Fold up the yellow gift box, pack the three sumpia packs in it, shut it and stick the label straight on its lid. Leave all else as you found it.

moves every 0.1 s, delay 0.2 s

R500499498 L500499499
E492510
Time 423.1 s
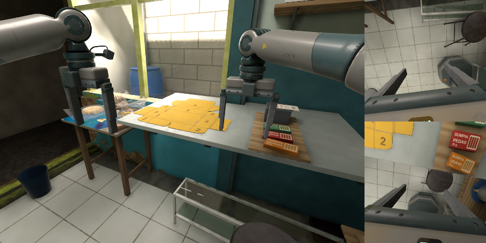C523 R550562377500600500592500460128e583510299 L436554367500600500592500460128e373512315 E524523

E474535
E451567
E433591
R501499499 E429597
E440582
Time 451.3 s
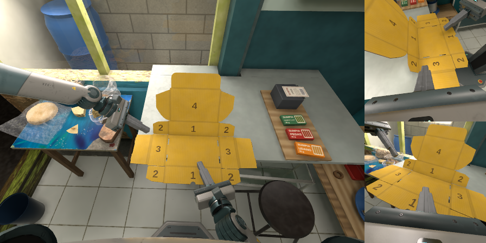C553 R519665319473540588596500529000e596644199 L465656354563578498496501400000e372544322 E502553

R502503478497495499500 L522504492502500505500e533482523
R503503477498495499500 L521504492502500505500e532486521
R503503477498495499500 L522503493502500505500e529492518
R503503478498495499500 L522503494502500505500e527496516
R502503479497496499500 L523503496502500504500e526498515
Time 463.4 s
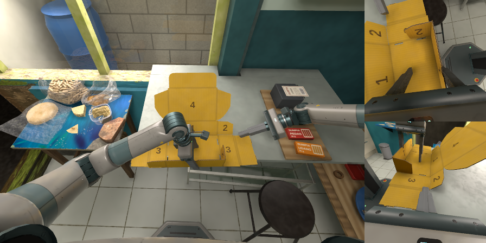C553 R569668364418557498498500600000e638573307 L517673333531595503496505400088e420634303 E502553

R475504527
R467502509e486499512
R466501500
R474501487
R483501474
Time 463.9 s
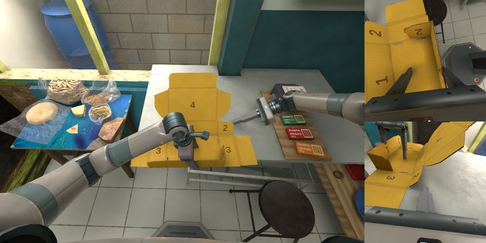C553 R562670379418557498498500600000e627577316 L517673333531595503496505400088e420634302 E502553

R491500463500501500500
R493498459500502500500
R490492462500505500500
R485486467500509500500
R480483476500515500500
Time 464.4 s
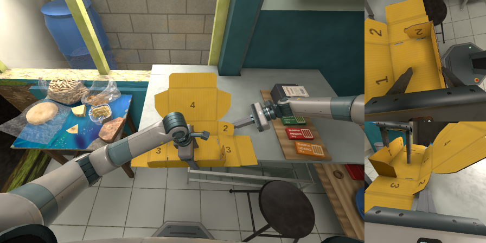C553 R556670367418557500500500600000e636573309 L517673333531595503496505400088e420634303 E502553

R475483483500519500500
R471485492500522500500
R467488498499523501500
R464493503499524501500
R463498507499524501500
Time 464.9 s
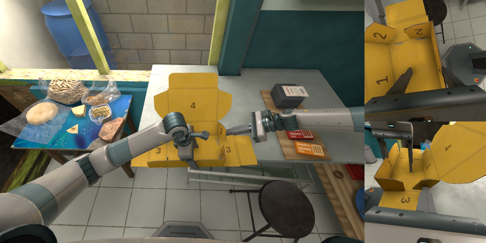C553 R547664360421558520524499597000e645569301 L517673333531595503496505400088e420634303 E502553

R464504512500522500500
R466508515500520500500
R476508512500513500500
R486505507500507500500
R495502504
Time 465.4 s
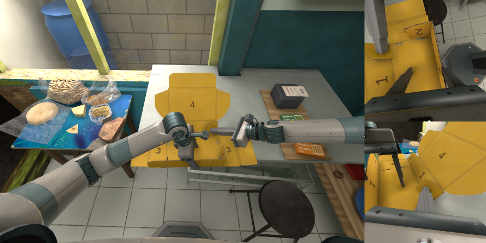C553 R533664363431557543553500585000e641579302 L517673333531595503496505400088e420634303 E502553

R500500499
R512496483500498500500
R525492466500496500500
R540491458501494500500
R549491460501493501500
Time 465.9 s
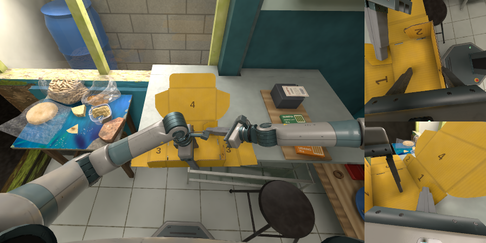C553 R533665361432558545555500583000e644579298 L518673333531595503496505400088e420634303 E502553

R556494466500492502500
R560495471500493502500
R561497473501494502500
R561500472501497502500
R560502471501500503500
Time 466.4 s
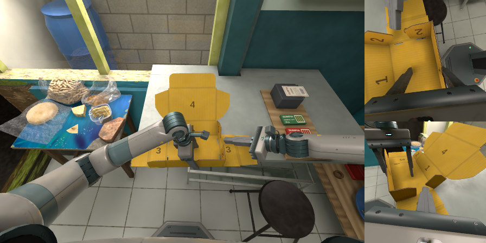C553 R554661347427556539548500588000e658571278 L517673333531595503496505400088e420634303 E502553

R560504469501503503500
R559504468502504503500
R557507468502505504500
R544517474504504507500
R531529482506503510500
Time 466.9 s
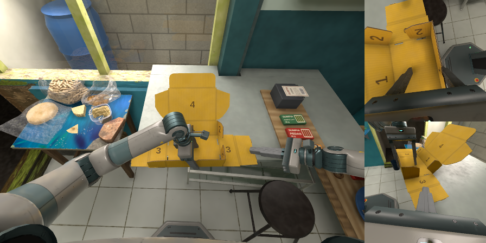C553 R579663334426552541549500587000e665568254 L517673334531595503496505400088e420634303 E502553

R516542491509502514500
R505551496511502517500
R493543499510502515500
R481526500
R473509500
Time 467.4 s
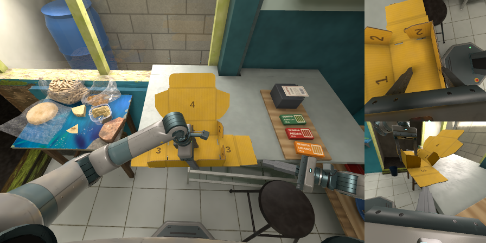C553 R589677327419534548551500586000e660586254 L517673333531595503496505400088e419634303 E502553

R470501500
R476500499
R485500500
hold
hold
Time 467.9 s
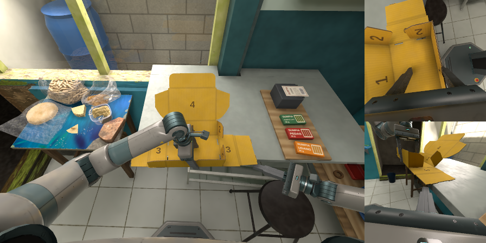C553 R580681327418527550552500585000e658591254 L517673334531595503496505400088e420634303 E502553

hold
R499488501
R499477501
R500468501
R497468501500499500500
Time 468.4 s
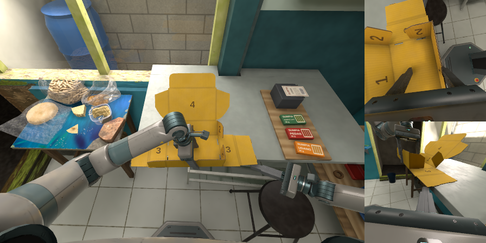C553 R578678327418528550552500585000e659589253 L517673334531595503496505400088e420634303 E502553

R483476505
R468487510
R455495514
R452497516500499500540
R463492517498493497540
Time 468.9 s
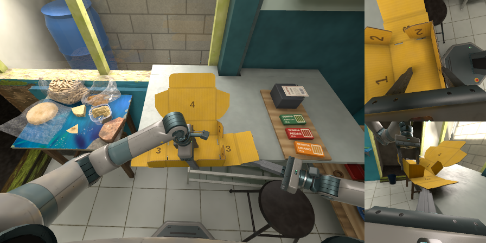C553 R571670330418528550552500586000e660586254 L517673334531595503496505400088e420634303 E502553

R477486518497486494540
R489482521496481491540e499474542
R495481527496478490540e495474547
R496485532496478490540e490478551
R497490543497480491540e482486558
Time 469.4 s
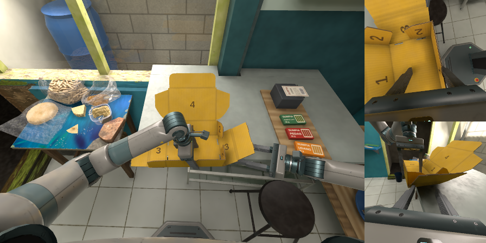C553 R561665337413536533535499594081e658583267 L517673333531595503496505400088e420634303 E502553

R496497551498482492521
R495500558498483493500
R493502560499484494500
R492501560499484494500
R487500554499483496500
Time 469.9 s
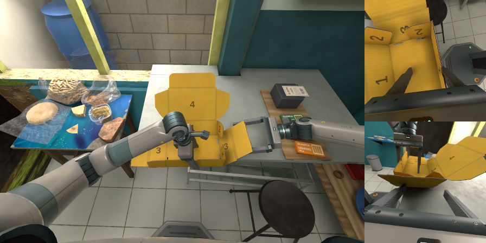C553 R559662357411546507508499600128e647580292 L517673334531595504497505400088e420634303 E502553

R473494539499479499500
R461487518499477503500
R458479495500481505500
R464473475500488506500
R476467460499494506500
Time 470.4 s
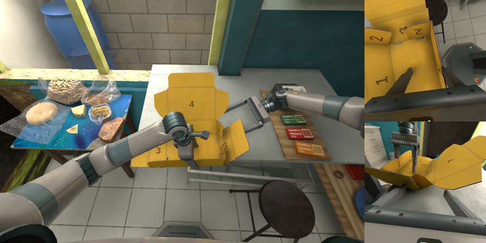C553 R549659370413546480478501598128e626582314 L517673333531595504497505400088e420634302 E502553

R486463453499499506500
R489463450498502506500e539480469
R488468453499504505500
R482482467499505504500
R479498483499507502500
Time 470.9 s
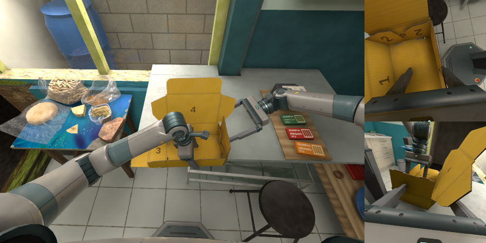C553 R542646352411539478476500597128e639575305 L517673334531595504497505400088e420634302 E502553

R480513493499508501500
R484521498500510501500
R491527499500510500500
R496528499500510500500
R500521500
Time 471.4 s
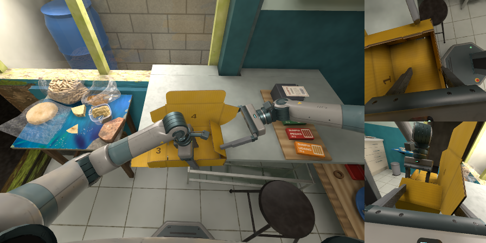C553 R535649348408537488487501599128e642578301 L517673334531595504497505400088e420634303 E502553

R501512500501504500500
hold
hold
R500502500
hold
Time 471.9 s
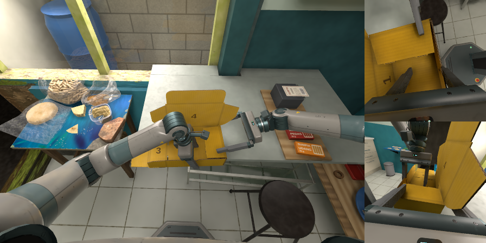C553 R535654348407537494494501600128e642581298 L517673334531595504497505400088e420634303 E502553

hold
L500495496494500500508
L500477495494499500500
L501460498495498500500e508487519
L501446498497498500500
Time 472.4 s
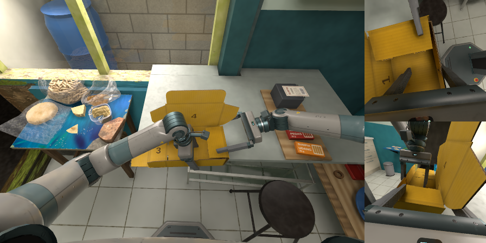C553 R535653348407537494494501600128e642581298 L517672332531595501497502400096e420633303 E502553

L500444496499497500500
L502447498499497499464
L515463506500498496500
L529483514500499493500
L538500519500500491500
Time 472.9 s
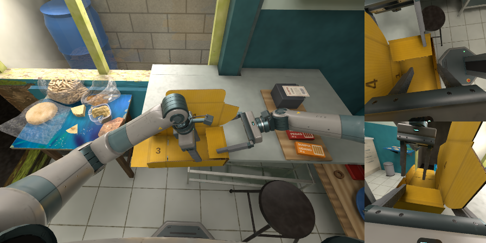C553 R535654347407537494494501600128e643581297 L519651332532595501501500400060e425627311 E502553

L538509518500500491500
L528516513500500493500
L517521506
L507523502
L501521500
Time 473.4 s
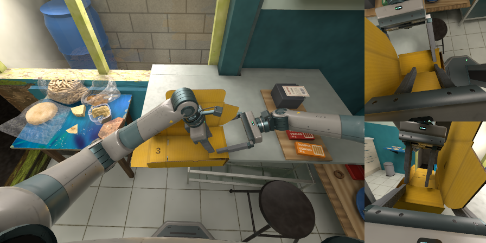C553 R535654347407537494494501600128e642581297 L532655338541591500501499400060e432629310 E502553

L493520499
R500500500500500498500 L488519499
R504495503500501493500 L488518499
R510489506501503488500 L493516499
R521486507501504486500 L498514499
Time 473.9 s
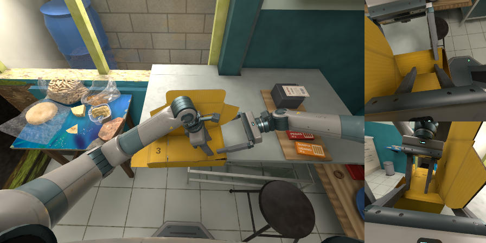C553 R535654347408539494494501600128e642580297 L530662339542591501501500400060e429632306 E502553

R531489506501504487500 L501511499
R535501504501503491500 L503509499
R533515502 L504508499
R525530500 L504507499
R515539499 L505507499
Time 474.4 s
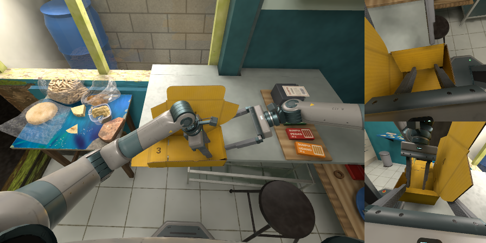C553 R547652350415553499499500600128e648569295 L531667339542591501501500400060e429633305 E502553

R501544499 L505507499
R490542499 L506506499
R487530499 L509505499
R489516499 L514503499
R492506499 L517501499
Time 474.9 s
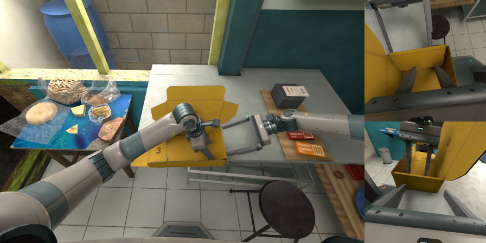C553 R548669350415553498498500600128e643579296 L533670339542591501501500400060e431634304 E502553

R493501499 L519498499e517496506
R492500499 L519496499
R490499499 L519495499
L517497499
hold
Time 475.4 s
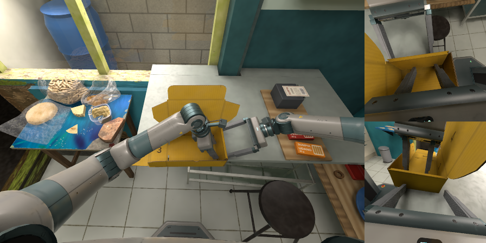C553 R547671350416554498497500600128e642581297 L539670339541591500501500400060e437633306 E502553

hold
hold
L505497498
hold
R494498500 L504500498
R496498500 L502504499
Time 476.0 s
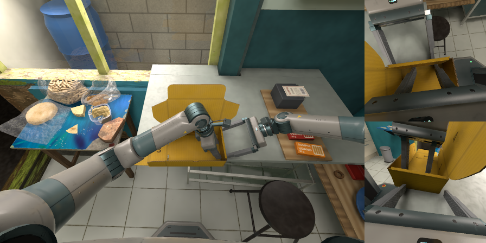C553 R547671350416554497496500600128e642580298 L541670339540591500500500400060e439632306 E502553

R501490501 L500505499
R507476502
R508461505 L500501499
R504452506e512469497
R493452506e506470504
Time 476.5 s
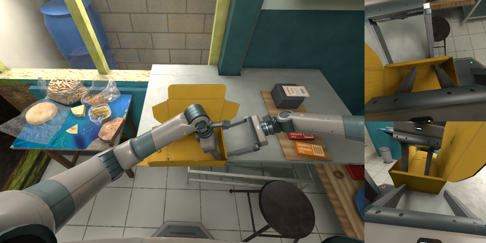C553 R548665350415553498498500600128e644577296 L541671339542591500501500400060e438633305 E502553

R480460505
R475476503
R478496502
R486510500
R493517499
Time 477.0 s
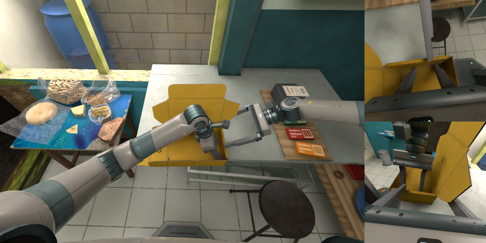C553 R543652353415553499499500600128e645568299 L541671339542591500501500400060e438633305 E502553

R497518499
R499521498
R499522498
hold
hold
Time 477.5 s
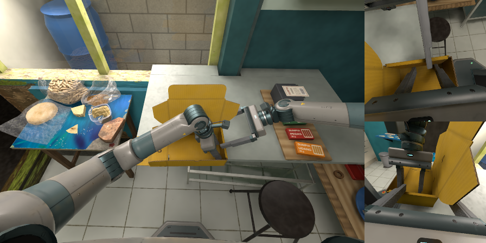C553 R541655354414551497499504600128e642572302 L542671340542591501501500400060e438634306 E502553

hold
hold
hold
hold
hold
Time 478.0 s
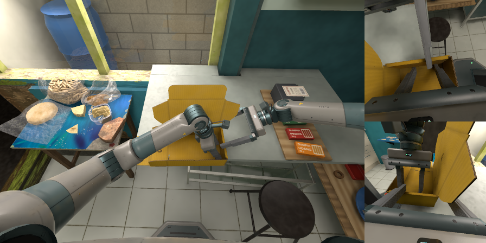C553 R541656354414550495499507600128e642573302 L542671340542591501501500400060e438634306 E502553

hold
L499499501
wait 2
R507497500 L481483501500500499460
R516480502 L464466501500500498460
R534474502508501497500 L452451501500500496460
R550474502 L450446497500501493478
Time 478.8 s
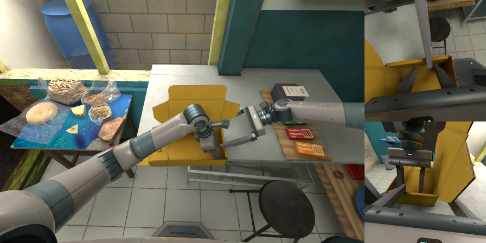C553 R542655353414552496499506600128e643571301 L539669340543591501501500400037e434633306 E502553

R563483499 L446451492501500492500
R564488497502500499460 L442460487501498490500e437494484
R548489488501500496460 L438474482500496489500
R527488477501500491460 L434485477500494488500
R511486468500500487472 L432493473500493488500
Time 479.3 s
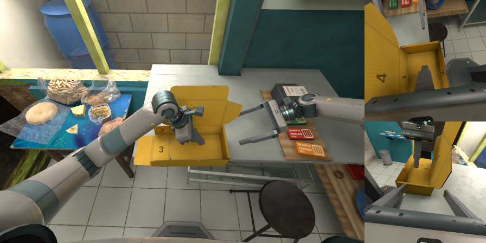C553 R564647354416554500500500600102e652564288 L517650338552586502503501400000e410630302 E502553

R501485466500500485500 L431495471501493488500
R481489472500499482500 L431496471501493488500
R459495482500499481500 L433498472501493488500
R443501490500499479500e468463555 L440507470502492488500e426468419
R437506495500500479500 L448517468502492487500e433462417
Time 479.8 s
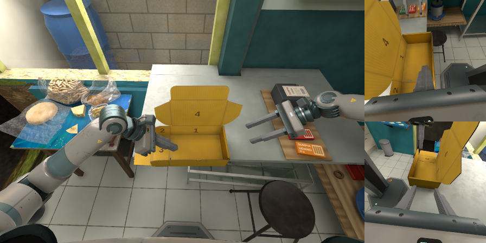C553 R565643343428569500500500600060e656551285 L490647328565575509513501401000e378628274 E502553

R439509496500500479500e440457576 L457526465503493487500
R443512496501500480500e433467573 L463532464503494487500
R450512497501500482500e437485561 L473532470503495489500
R461510499501501486500e450496545 L487528483502496493500
R471509500501501489500e462505532 L500523496
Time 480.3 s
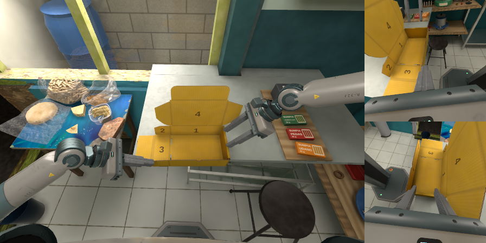C553 R542646340451587499499500600060e634537313 L471655314577562518523500403000e356614241 E502553

R477507500500501491500e471508524 L507521504
R479507499500500492500e475513520 L510521506500499500500
R478507498500500493500e483534514 L510519506
R478508498501500493500e495564504 L509517505500499499500
R480515499501500493500e498586498 L507511503
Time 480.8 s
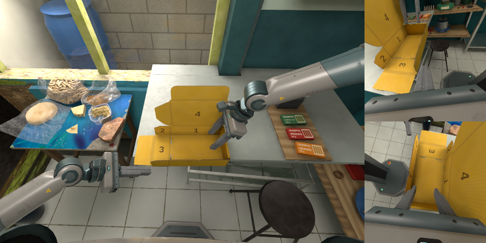C553 R529650340465594500499500600060e621541324 L470665313579558521526500403000e359618238 E502553

R482521500501501494500e495591494
R482527501500501495500e486584494
R481536500500501496500e480571495
R481549499
R484551499
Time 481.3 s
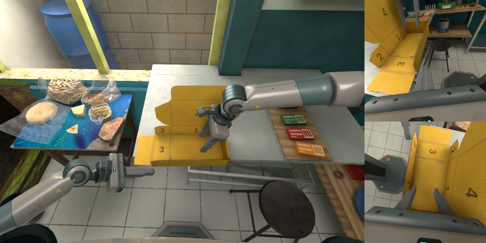C553 R520658340474597499499500600060e617574323 L472669315579557522526500404000e361620238 E502553

R490540499
R496527499501500500500
R499518499
R500516498
hold
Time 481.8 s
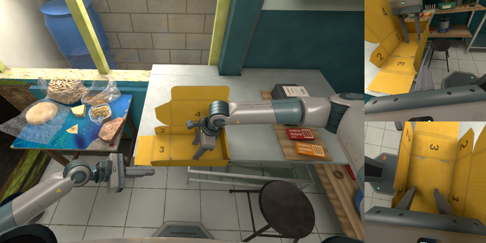C553 R516673341476597500500500600060e612586323 L472669315579557522526500404000e362620238 E502553

hold
L500500501
hold
hold
L505500513
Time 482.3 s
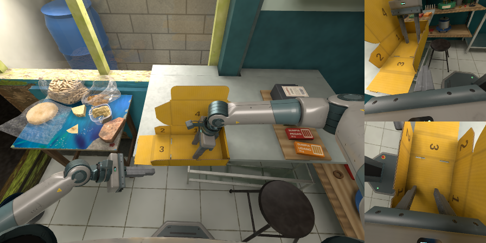C553 R515673342476597500500500600060e611587324 L472670316579557522526500404000e362621240 E502553

L510501527
R500516498 L514501537500501500500
L517500540
L521497537500504500500
L526494532500507500500
L532491523500513500500
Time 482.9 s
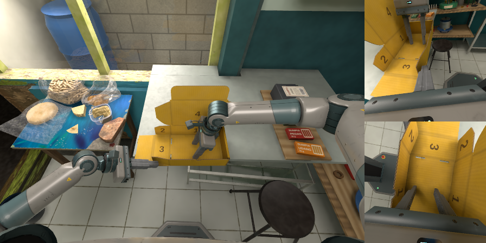C553 R516673342476597500500500600060e611587324 L477670327579557521525500403000e369628250 E502553

L535490514501518500500
L538491505500522500500
L539493496500523501500
L539495488500524500500
L536497482500522500500
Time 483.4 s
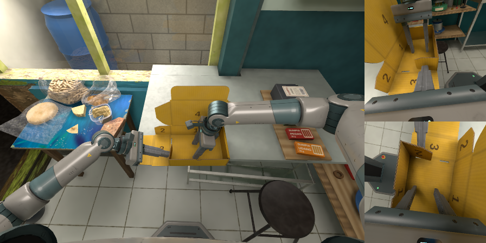C553 R516673342476597500500500600060e611587324 L490667334582557503503500400000e380632270 E502553

L525499485500516500500
L514499491
hold
L499499501
L484498512500497500500
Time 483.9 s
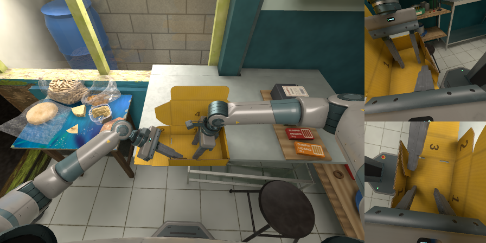C553 R515673342476597500500500600060e611587323 L501666329580557483480500402000e388633280 E502553

L468496524500492500500
L454496530500488500500
L447497531500485500500
L445499531500484501500
L445500532500483502500
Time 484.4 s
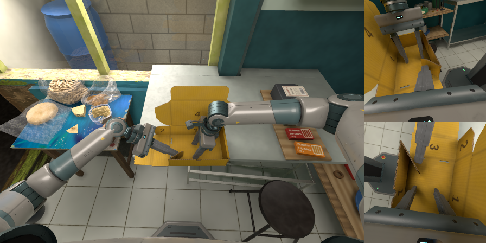C553 R515673342476597500500500600060e611587323 L491665336581557490488500401000e380629277 E502553

L448503536500483504500
L451505541500483505500
L458508546499485506500
L466509551499488505500
L478509556500492504500
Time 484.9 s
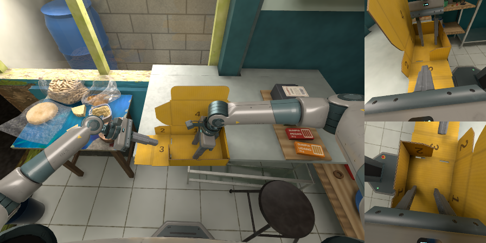C553 R516673342476597500500500600060e612587323 L470666350579561509512500401000e371623273 E502553

L491509556
L509507541
L522505522
L531503508
L533502500
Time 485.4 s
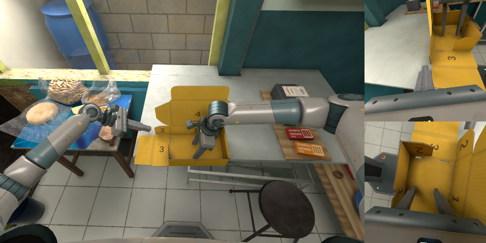C553 R516673341476597500500500600060e611587323 L465670370575564516520500402000e378624284 E502553

L527500488
L520500475
L515499465
L514498462500500499500
L522496466500498496500
